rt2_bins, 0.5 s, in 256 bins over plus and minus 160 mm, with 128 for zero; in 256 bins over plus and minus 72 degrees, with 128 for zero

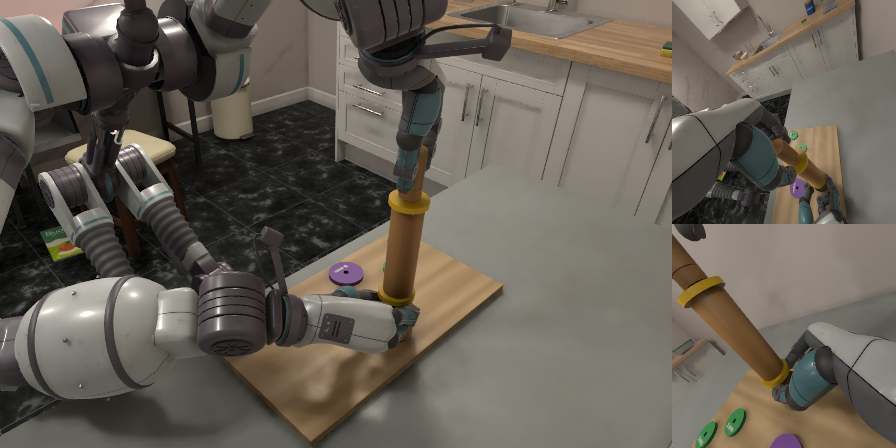R 825 -21 883, -15 87 -46, 98 17 0, 11, tips 24 36 153, 25 79 155, 9 56 79. L 826 -14 1111, 0 0 -100, 44 -90 0, 39, tips 21 -28 153, 34 -88 155, 9 -88 154. Camera 1158 -514 1411, -56 62 -55, 73 68 2

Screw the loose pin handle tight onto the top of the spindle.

0 128 128 128 128 128 128 255 128 128 128 128 128 128 128 128 128 128 128 128 128 128 128 199 128 122 128 128 135 128 128 133 128
